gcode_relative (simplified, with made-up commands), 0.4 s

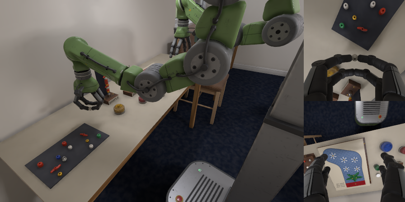R 451 -247 206, 0 0 -100, 0 100 0, 126, tips 18 -74 147, 18 74 147, -18 74 147, -18 -74 147. L 518 331 89, 1 1 -100, 76 65 1, 9, tips 18 13 131, 18 -12 130, -18 -6 130, -18 6 130. Base. Camera -62 567 495, 57 -61 -55, -74 -67 -2

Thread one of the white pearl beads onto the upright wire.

T2 G91 G1 X4.3 Y-93.9 Z25.3 A-0.2 B0.4 C-8.2 S0.0
